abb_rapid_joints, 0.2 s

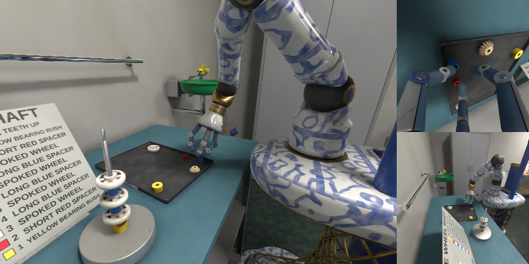R joints -53 48 -68 141 97 65 -140, 412 61 48, 26 37 -89, 54 71 45, 31, tips 0 -23 146, 21 12 147, -21 12 146. Torso joints 536. Base. Camera 147 603 338, 42 -85 -34, -90 -44 1
MoveAbsJ [-52.8,47.9,-67.7,141.1,97.0,65.0,-139.8], vmax, fine, tool0;
g_MoveTo 31.0;
Set_thumb [0.0,-22.5,146.2];
Set_index [20.7,12.0,146.6];
Set_middle [-20.8,12.1,146.3];
Set_torso [535.7];
Set_base [0.0,0.0,0.0];

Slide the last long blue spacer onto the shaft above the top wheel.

MoveAbsJ [-53.5,47.9,-67.3,141.1,97.6,64.5,-139.3], vmax, fine, tool0;
g_MoveTo 33.2;
Set_thumb [0.0,-25.2,146.6];
Set_index [21.1,12.1,146.7];
Set_middle [-21.1,12.3,146.4];
